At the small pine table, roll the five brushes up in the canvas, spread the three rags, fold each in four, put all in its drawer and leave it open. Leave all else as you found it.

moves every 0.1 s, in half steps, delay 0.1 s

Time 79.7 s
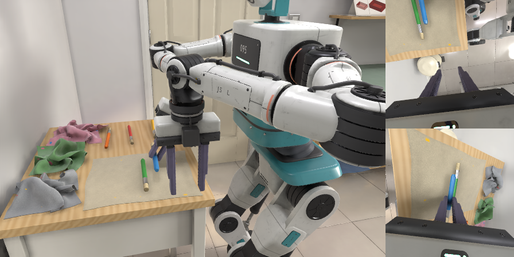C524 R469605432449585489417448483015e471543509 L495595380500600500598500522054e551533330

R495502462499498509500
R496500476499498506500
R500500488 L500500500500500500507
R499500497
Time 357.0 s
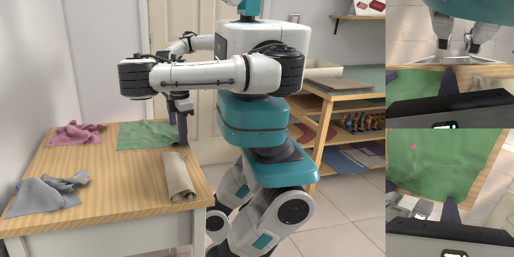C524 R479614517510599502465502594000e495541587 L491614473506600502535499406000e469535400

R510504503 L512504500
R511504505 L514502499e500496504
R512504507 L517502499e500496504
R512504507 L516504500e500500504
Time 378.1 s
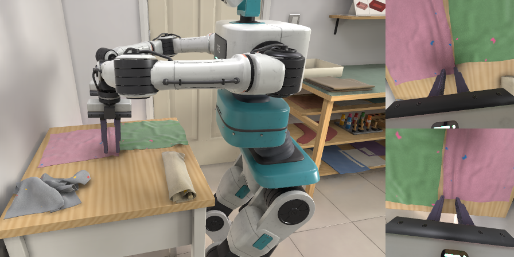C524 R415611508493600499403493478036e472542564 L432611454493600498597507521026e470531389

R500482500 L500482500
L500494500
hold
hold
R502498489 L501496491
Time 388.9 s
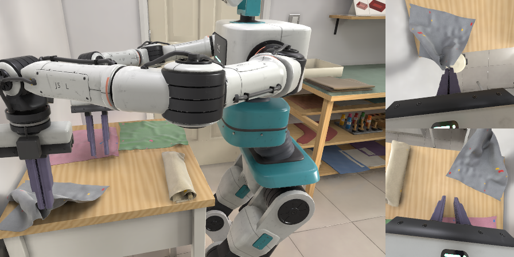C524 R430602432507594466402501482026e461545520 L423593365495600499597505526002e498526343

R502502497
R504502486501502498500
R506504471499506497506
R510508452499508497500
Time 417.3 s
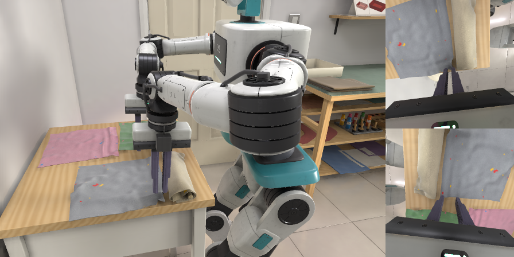C524 R462604447493600498403493478037e460538523 L478604394493600499597507522012e520529330

R459456494498500496494 L469456497499500497500
R440456494498500496500 L456454499500500496500
R427454493499500495487 L445454497501500494503
R423456493497500493500 L441456497501500494500
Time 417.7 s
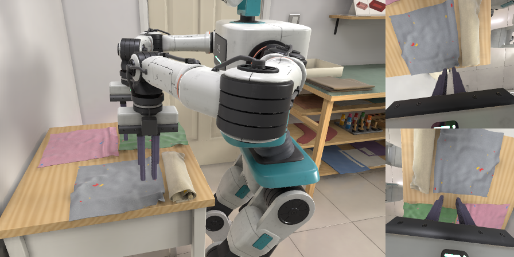C524 R451594446496600497403495478040e460533523 L470594393495600499597505522019e517526331

R424462494497500493489 L443462498501500494500
R440472494496500495500 L456472499500500496500
R460480497 L469482500e480484514
R480490498500500500500 L486490501500500500500
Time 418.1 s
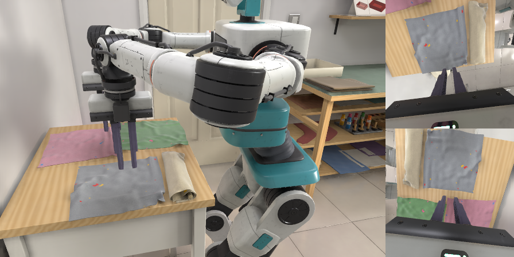C524 R436587445501600495402500478025e460530519 L459587393500600500598500522019e509523336

R494498499 L496498500500500500504
hold
L500500500
hold
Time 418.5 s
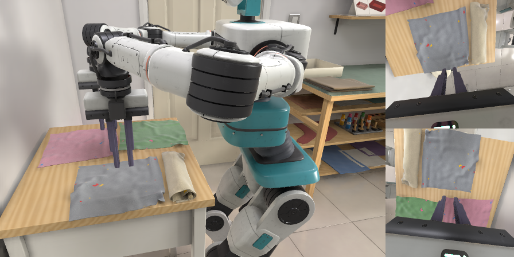C524 R435586444501600495402500478025e460529517 L458586393500600500598500522023e508521337

L500500500500500500497
hold
hold
R493508496499500502497
R483516490500500504491
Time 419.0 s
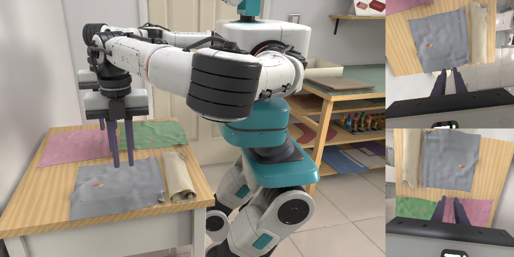C524 R435586444501600495402500478025e460529518 L458586393500600500598500522020e508521337

R474528482500500507500
R466540475501500510493
R457548471502500513500
R454552468502500513500
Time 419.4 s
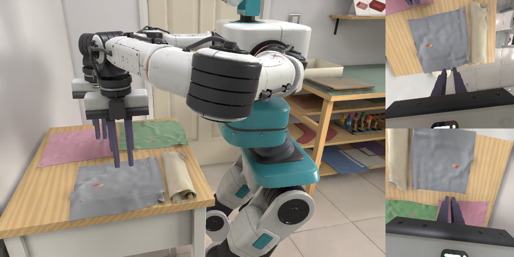C524 R430592441496600495403495478008e461531513 L458586393500600500598500522020e508521337

R456554469502500513500
R457554471500500512492
R464548478498500511500
R473542486
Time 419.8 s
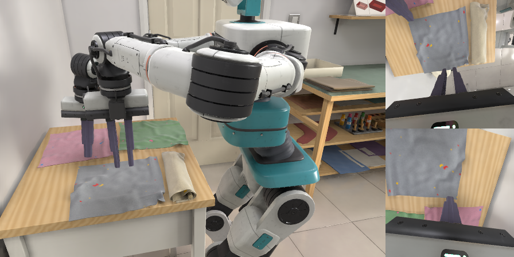C524 R419605434487599497403487478000e463536503 L458586393500600500598500522020e508521337

R485534491500500504500
R490530497
R496524500
R497516501
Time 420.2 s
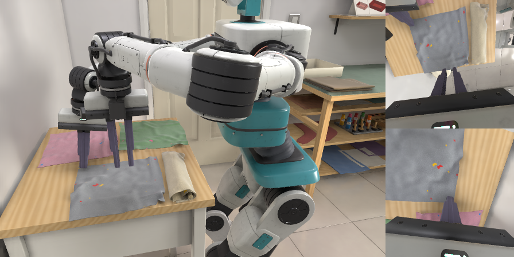C524 R416612432485599497404484478000e464540499 L458586393500600500598500522020e508521337

R496508500
R496502502
R496502507
R494502510
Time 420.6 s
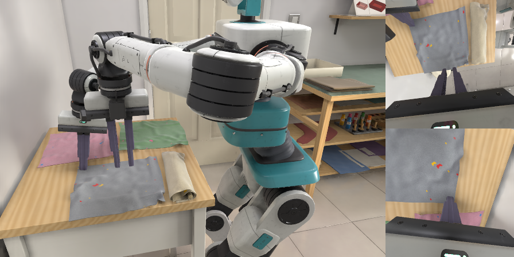C524 R415614432485599496404484478000e464541499 L458586393500600500598500522020e508521337

R494502513
R494502513
R495502511
R498500508
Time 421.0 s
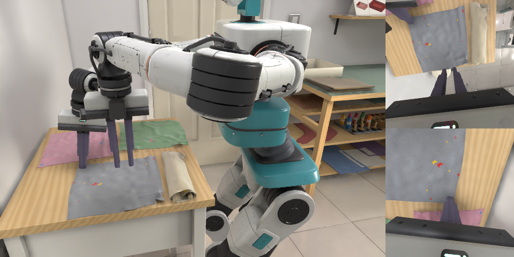C524 R414614435484599496404484478000e464541501 L458586393500600500598500522020e508521337

R503490507
R506476506
R508468502
R508470502
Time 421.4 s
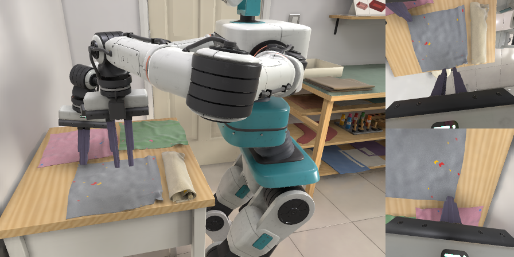C524 R415610436484599496404484478000e463539503 L458586393500600500598500522020e508521337

R504482500
hold
R500500500
hold
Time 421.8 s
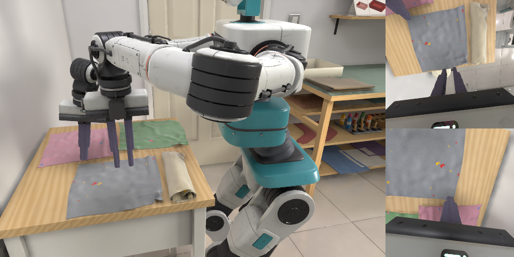C524 R415607436484599496404484478000e462537504 L458586393500600500598500522020e508521337

R502500501500500500514 L500500500500500500505
R511496502501500498507 L498502499
R521492504500500496513 L497506498500500500506
R536484506501502494500 L494512494
R551480508503500490523 L491516492500500500504
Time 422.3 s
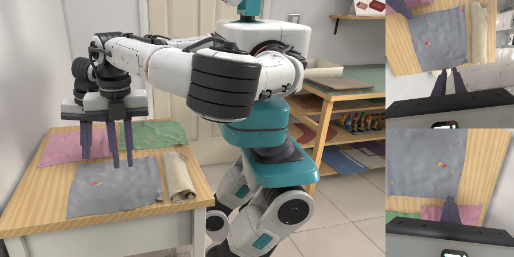C524 R418606436486599497404486478000e462537505 L457586392500600500598500522026e508521337

R561476511503500488500 L489518491
R564474511503500488528 L489520491500500500504
R562476510503500488500 L489518491
R556478508502500489504 L491516492
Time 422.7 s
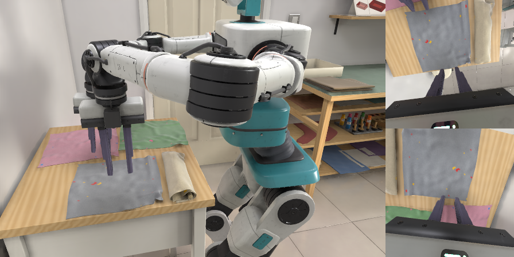C524 R430601439493600498403493478032e461535510 L455590391500600500598500522034e507523336

R543484507502500492500 L492512493
R529490506501500494500 L495508497
R515494502
L498502499499500502505
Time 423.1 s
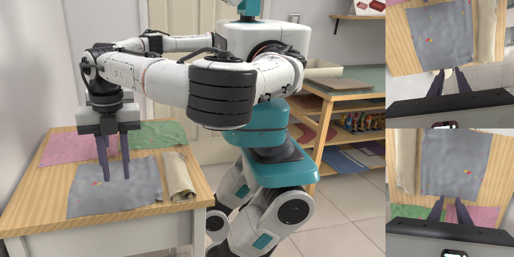C524 R440597440499600500402499478036e461533513 L454593389500600500598500522034e507524337

hold
hold
hold
L502500501501500498497
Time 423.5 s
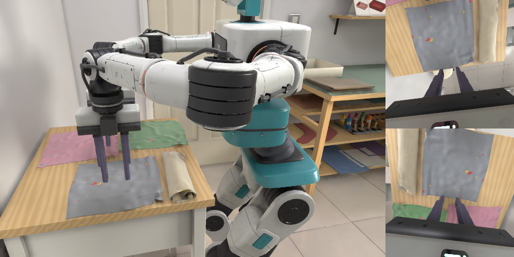C524 R441597440499600500402499478036e461533513 L453593389500600500598500522039e507524336

hold
L500500500
hold
hold
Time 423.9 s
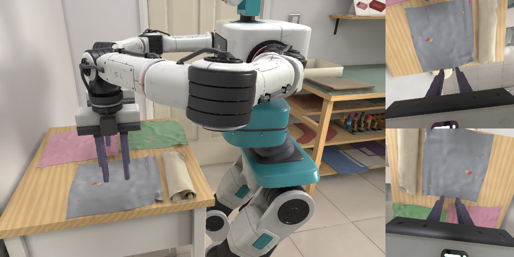C524 R441597440500600500402499478036e461533513 L454593389500600500598500522036e507524336

R500514500 L500516500
R499528502500498500500 L501536498499498502500
R500542504500496500500 L500556496500496500500
R500552504500496500500 L501566494502496501500
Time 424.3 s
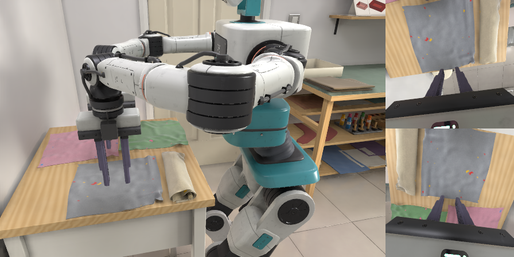C524 R441600440500600500403500477036e461535513 L454597389500600500597500522036e507526336

R501552503 L501564494
R501544503500498500500 L502554497500498500500e496510502
R499532502 L501536498e497508501
R499524502 L498522499e496508502
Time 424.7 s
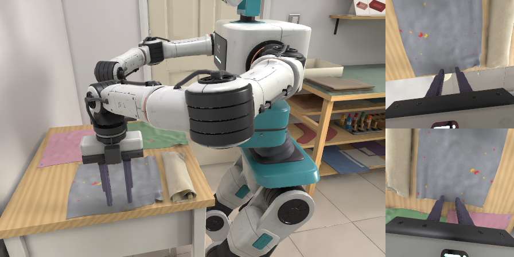C524 R441611441500600500403500475036e461540513 L454611388500600500597499525036e507530336

R500514500 L500516500
R500510500 L500510500
R500506500
hold
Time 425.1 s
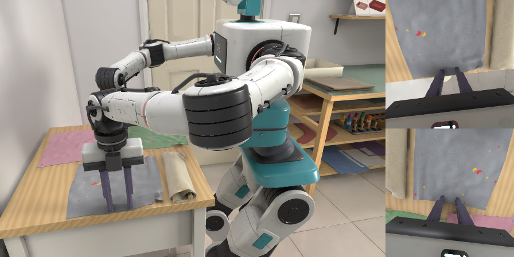C524 R441614441500600500403499475036e461542513 L454614388500600500597500525036e506531336

R500506500500500500495 L500506500500500500495
hold
R500506500500500500495
hold
hold
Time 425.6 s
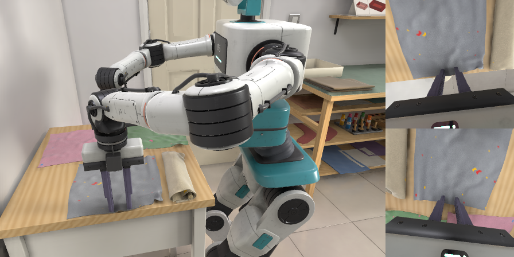C524 R441614441500600500403500475031e461542513 L454614388500600500597500525031e506531336

hold
R500506500500500500495 L500506500500500500495
hold
hold
R500506500500500500495 L501506498500500500495
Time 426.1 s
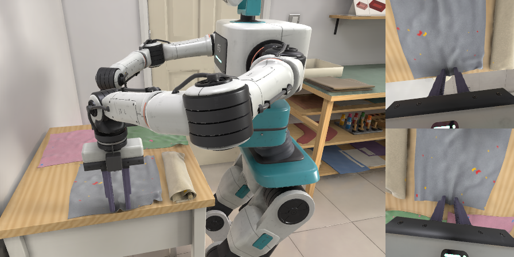C524 R441614441500600500403499475026e461542513 L454614388500600500597500525026e506531336

hold
hold
R498506499501500498496 L501506498501500498496
hold
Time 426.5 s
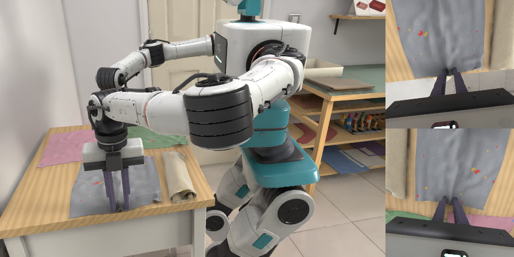C524 R441614441499600500403499475022e461542513 L454614388499600500597501525022e507531336

R500506500
hold
R500506500500500500495 L501506498498500499495
hold
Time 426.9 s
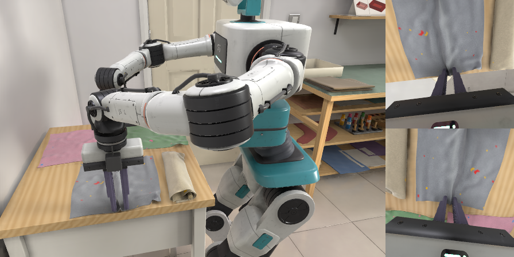C524 R441614441500600500403500475018e461542513 L454614388500600501597500525018e507531336

L502506501500500500500
hold
R500506500500500500496 L501506498500500500496
hold
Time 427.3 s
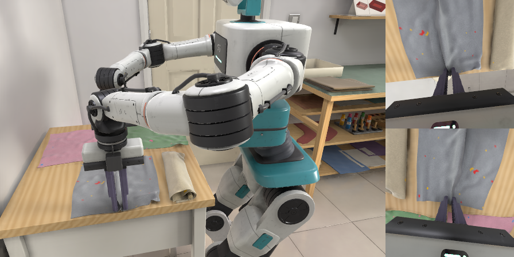C524 R441614441500600500403500475013e461542513 L454614388499600500597500525013e506531336

hold
hold
R500506500500500500497 L501506498501500498497
hold
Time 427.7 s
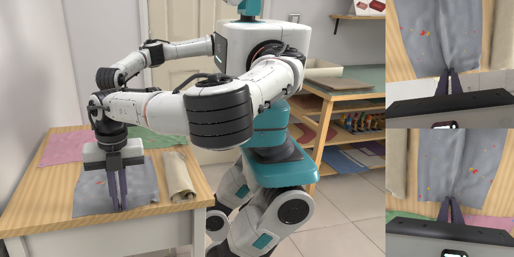C524 R441614441499600500403500475003e461542513 L454614388499600500597501525003e507531336

R500506500500500500505 L503506499500500500505
hold
R500506500501500498495 L503506499498500499495
hold
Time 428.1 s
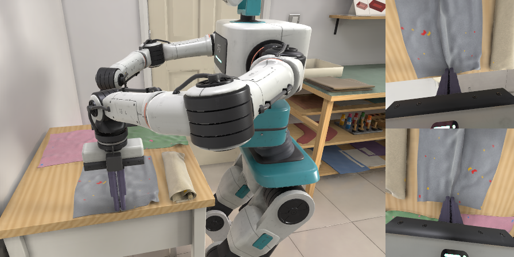C524 R440614441499600500403499475004e461542513 L454614388499600500597501525003e507531336

hold
L503506499501500498500
hold
hold
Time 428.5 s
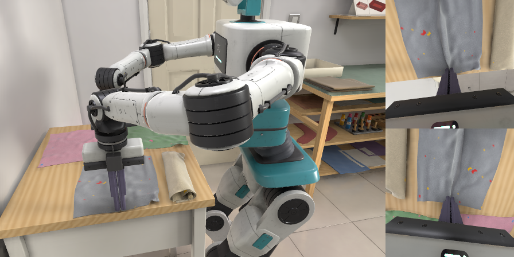C524 R440614441500600500403500475002e461542513 L454614388499600500597501525002e506531336

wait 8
R502500501 L501500498
R502490501498502499500 L499492497
R502476501 L498478499500504500500
R503466502500504500500 L498464499
R503462502 L497460498500504500500
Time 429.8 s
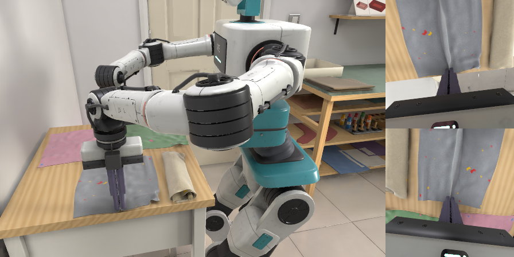C524 R441612441500600499403500476002e461541514 L454612388500600500597500524002e507531336

R502462501500502500500 L497462498
R502460501500502500500 L497462501
R501458503 L499460502
R499458502501500503500 L499458502499500502500
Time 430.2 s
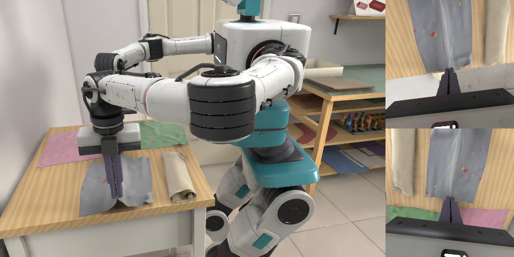C524 R441603442500600500402500478002e460536515 L453603388500600500598500522002e508528336

R498456503500500504500 L498456503498500503500
R497456505500500504500 L498456503498500503500e505476499
R497458505500500504500 L499456506500502504500
R499462506 L499462506500502504500
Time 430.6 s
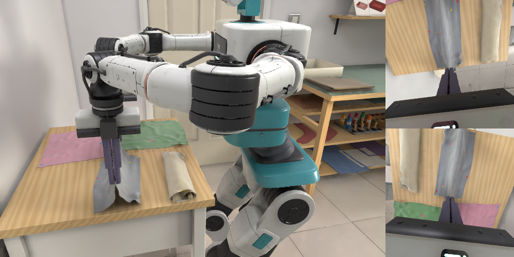C524 R441594442498600499402497478002e460531516 L453595388498600499598502522002e508524336

R497466505498500503500 L497468505
R495472509500500504500 L495472509499500502500
R494476513500500504500 L494474513498500503500
R493478515 L493478515500500504500
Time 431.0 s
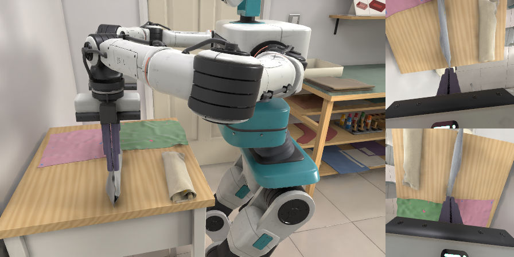C524 R440586444494600499403494478002e460527518 L452586390495600499598505521002e508521336

R493480515499500502500 L493482515500500504500
R494486510501500503500 L494486510
R495492509501500503500 L495490509499500502500
R497496505
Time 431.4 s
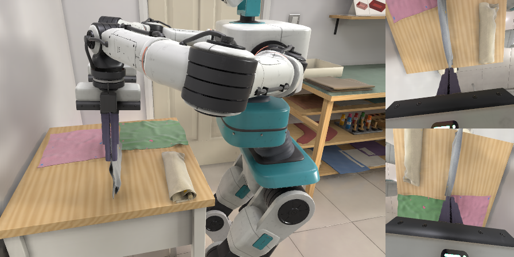C524 R439581447492600498403492478002e460525520 L451581393492600498597508521002e506519338

hold
hold
hold
hold
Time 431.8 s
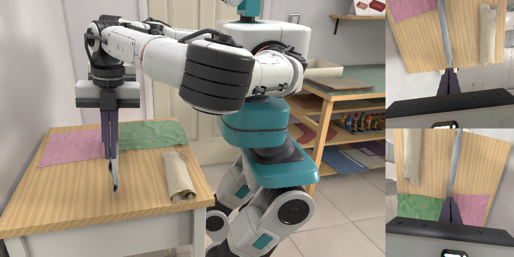C524 R438581447492600498403492478002e460525521 L450581393492600498597508521002e506519338

hold
hold
hold
hold
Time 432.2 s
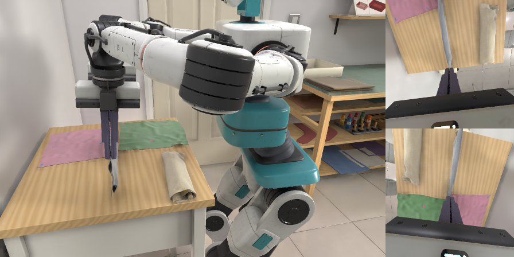C524 R438581447492600498403492478002e460525521 L450581393492600498597508521002e506519338

hold
hold
hold
hold
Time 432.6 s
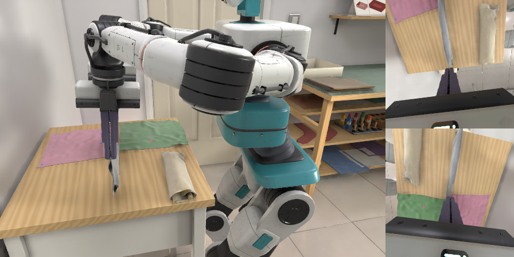C524 R438581447492600498403492478002e460525521 L450581393492600498597508521002e506519338

hold
hold
hold
hold
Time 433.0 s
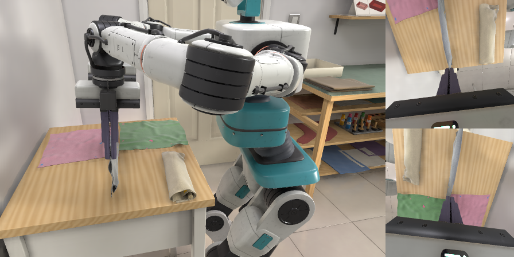C524 R438581447492600498403492478002e460525521 L450581393492600498597508521002e506519338

hold
hold
R500502500499500502500
R503508499 L503508499499500502500
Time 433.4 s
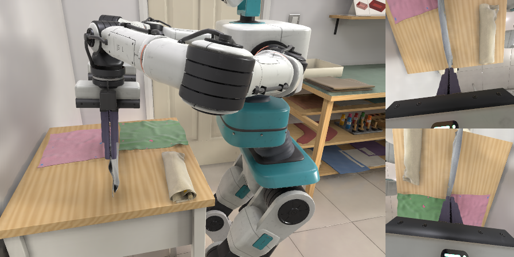C524 R438581447492600498403491478002e460525521 L450581393492600498597508521002e506519338

R508518498499500502500 L508518498
R511526497500500504500 L513528498501500503500
R515532498499500506500 L515534498501500503500
R524536503499500506500 L522536502
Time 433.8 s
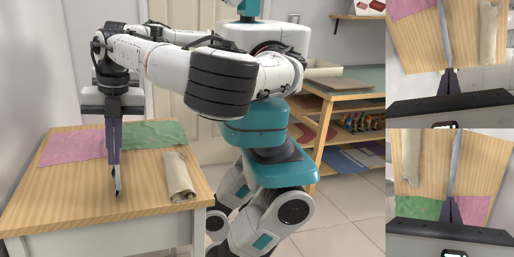C524 R440585447489599498403489478002e460526522 L452585393490600498597510521002e507521337

R529536506499500506500 L529536506499500502500
R535536507499500506500 L535534507500500504500
R540536508499500506500e500524516 L540534508
R539536509499500506500e501526514 L539536509e515506490
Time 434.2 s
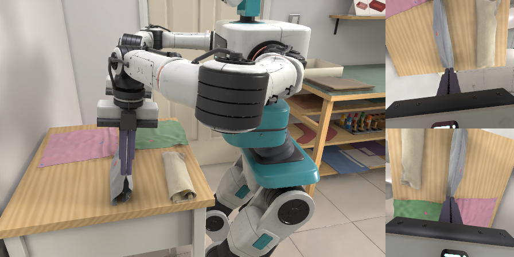C524 R447593448484599496404484478002e460530525 L459593394488599498597512522002e510524335

R536534510498500508500 L538536511500500500500
R536534510498500508500 L536534510499500502500
R536534510499500506500 L537534508
R533532508499502506500 L533530508
